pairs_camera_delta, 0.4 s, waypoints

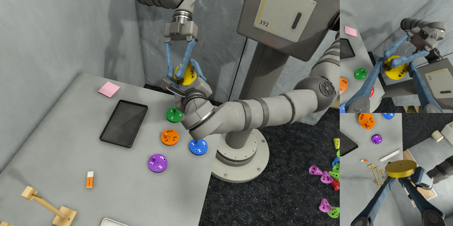R 17 -121 756, -12 99 -7, 88 8 -46, 10. L 46 -124 770, -11 -57 81, 69 -63 -35, 73. Camera 873, -1 -59 -80

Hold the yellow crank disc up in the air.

R: position x=+0 y=+0 z=-1 grip=-10 | L: position x=+0 y=-1 z=+1 rotation rx=+0.7 ry=+0.3 rz=-0.3 grip=+11
